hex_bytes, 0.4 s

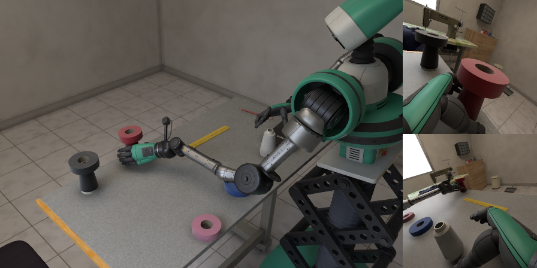R 296 784 1294, -30 58 -76, -95 -13 28, 96, tips 15 -14 122, 20 103 125, 4 107 125, -12 108 121, -28 104 102. L -262 825 1184, -49 53 69, 85 13 50, 86, tips 15 4 124, 21 -97 126, 4 -97 126, -13 -97 122, -28 -96 106. Camera 1615, 0 53 85, 100 -1 0

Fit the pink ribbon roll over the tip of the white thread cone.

8008008008008008000008008008008008008008008008008008008008008008007837F46D68008008001B4800800800800800800800800800800800800800800800
